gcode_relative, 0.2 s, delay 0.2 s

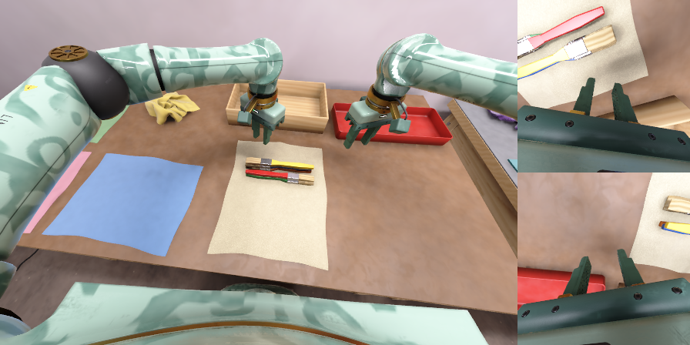R 532 -244 95, -1 -1 -100, -30 95 -1, 42. L 554 19 74, -1 1 -100, 61 79 0, 28. Base. Camera 169 4 480, 54 3 -84, 6 -100 0

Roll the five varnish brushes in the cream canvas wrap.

T1 G91 G1 X8.6 Y22.9 Z-9.7 A0.0 B-0.2 C-4.9 S34.8
T2 G91 G1 X6.1 Y6.1 Z-4.3 A0.0 B0.1 C7.6 S28.2
